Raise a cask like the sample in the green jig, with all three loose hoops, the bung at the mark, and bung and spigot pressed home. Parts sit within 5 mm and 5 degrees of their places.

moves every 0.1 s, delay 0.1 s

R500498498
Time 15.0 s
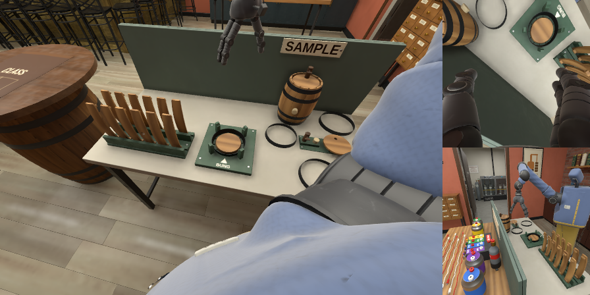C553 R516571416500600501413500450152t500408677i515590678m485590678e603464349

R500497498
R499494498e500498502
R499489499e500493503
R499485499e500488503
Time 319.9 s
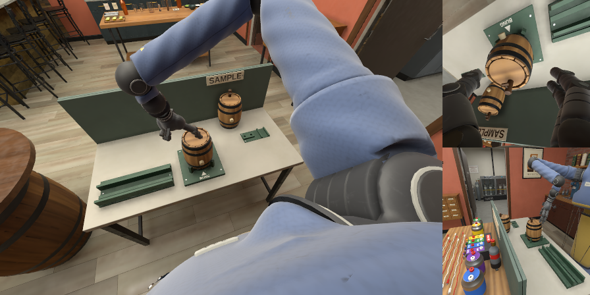C553 R450650376518593533402512518152t500412677i515587678m485587678e512519391

R491521482513513496500i500513493m500513493e426495475
R493524485514512497500e428502473
R495527487514512498500e430508470
R496529489514512498500e431513467
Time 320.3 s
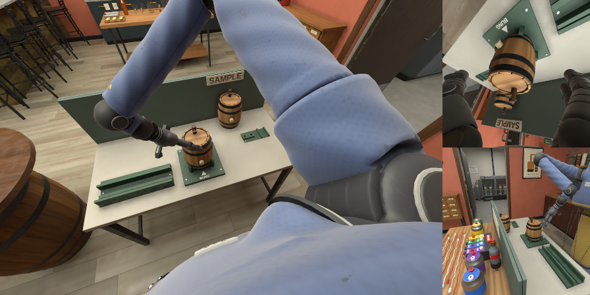C553 R447660370529584546408511538152t500395668i515603670m485604670e481519379

R496528492513510499500e439515467
R497527495510507499500e456520476
R499518497505504499500
hold
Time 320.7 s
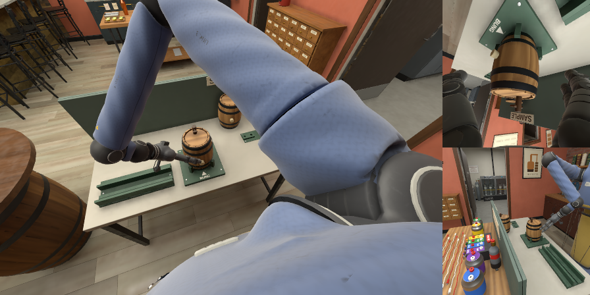C552 R446672368537575555414505551152t500394668i515604670m485604670e462526369

R500499500
R500499499
hold
hold
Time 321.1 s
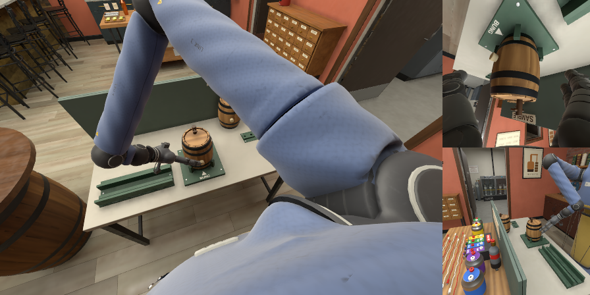C553 R446672368538575555415505552152t500394668i515604670m485604670e462526369

hold
hold
R505500504501500500500t500504503i500496503m500496503
R511502510502500501500
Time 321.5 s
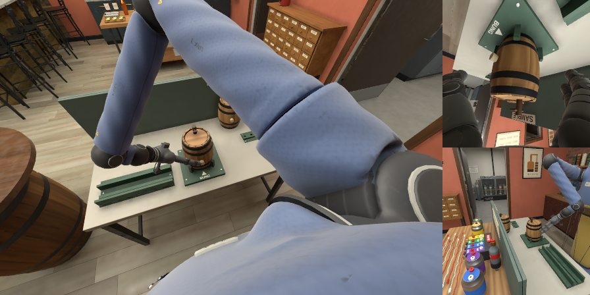C552 R446672369538575555415505552152t500394668i515604670m485604670e462526369

R516504516501499501500t500504503m500496503e506490502
R517504520500498500500t500508504i500492504m500492504e505485500
R516502521500498500500t500501501i500499500m500499500e509492504
R514503518e515499510
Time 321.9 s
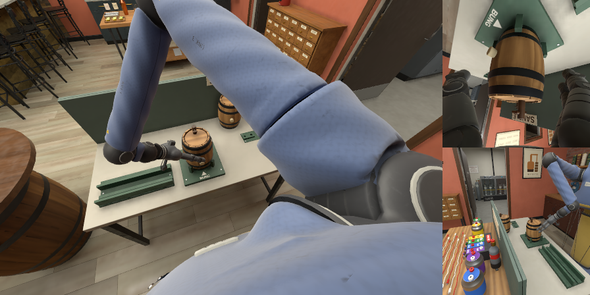C553 R452675377536574557414504550152t500401672i515598674m485598674e465522370

R512503516
R509501513
R507500511
R506501510
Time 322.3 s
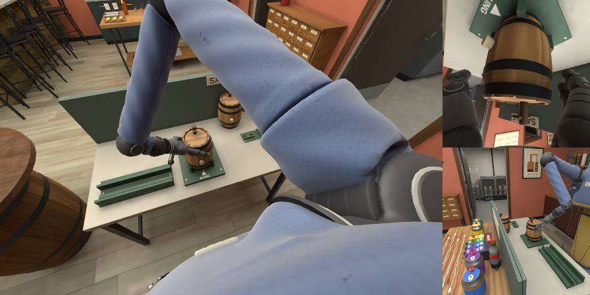C553 R457676383536574557413504550152t500399671i515599673m485599673e470522374

R504500506
hold
hold
hold
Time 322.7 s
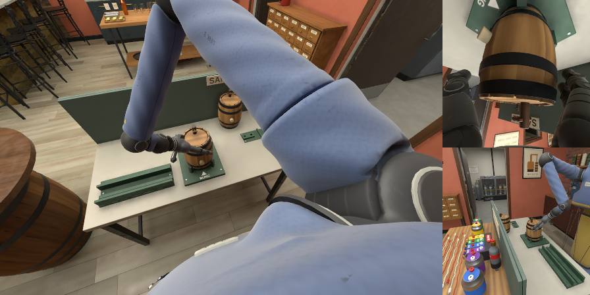C553 R459676386536574557413504550152t500399671i515599673m485599672e472522375

hold
R498500499
R497500500t500505503i500497502m500497502
Rt500513505i500489505m500489505
R499499499t500513505
